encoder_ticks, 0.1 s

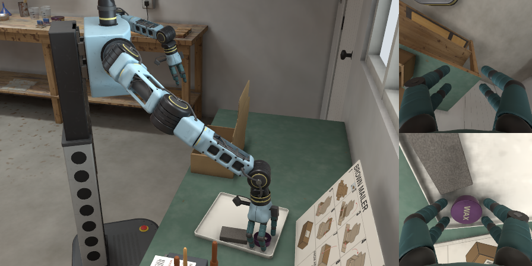R joints 49 65 -80 43 96 -52 -68, 429 -635 783, 9 -10 -99, 72 70 0, 60, tips 19 -38 131, 19 38 131, -19 38 131, -19 -38 131. L joints 27 89 -37 140 70 -73 -37, 372 287 982, 27 -2 -96, 1 100 -2, 52, tips 19 34 131, 19 -34 131, -19 -34 131, -19 34 131. Torso joints 752. Base. Camera -3 -1480 1619, 23 86 -46, 97 -26 1
2608,2784,1143,2534,3135,1454,1272,60,19,-38,131,19,38,131,-19,38,131,-19,-38,131,2353,3061,1623,3643,2840,1212,1627,52,19,34,131,19,-34,131,-19,-34,131,-19,34,131,752,0,0,2048

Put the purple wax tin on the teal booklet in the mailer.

2608,2783,1143,2534,3134,1455,1273,55,19,-33,131,19,33,131,-19,33,131,-19,-33,131,2353,3061,1623,3643,2840,1212,1627,53,19,35,131,19,-35,131,-19,-35,131,-19,34,131,752,0,0,2048
